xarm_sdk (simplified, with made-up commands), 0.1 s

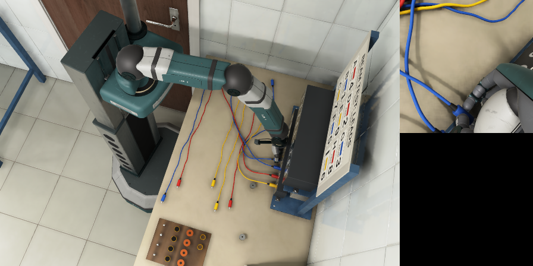R 623 108 852, 37 -53 -77, -10 80 -60, 3, tips 18 33 107, 18 57 109, 6 45 62. Base. Camera 575 -499 2420, -18 33 -93, 88 47 -1
arm.set_servo_cartesian([623.0, 107.5, 852.3, -142.1, 13.8, -162.0])
arm.set_gripper_position(24)
arm.move_thumb(17.9, 33.2, 107.1)
arm.move_index(18.4, 57.1, 109.2)
arm.move_middle(6.4, 44.8, 62.1)
base.move(0.0, 0.0, 0.0)

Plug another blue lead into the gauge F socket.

arm.set_servo_cartesian([627.9, 108.4, 853.2, -142.2, 14.0, -162.0])
arm.set_gripper_position(0)
arm.move_thumb(18.9, 47.2, 99.1)
arm.move_index(21.4, 43.1, 100.2)
arm.move_middle(6.4, 44.8, 62.0)
base.move(0.1, 0.0, 0.0)
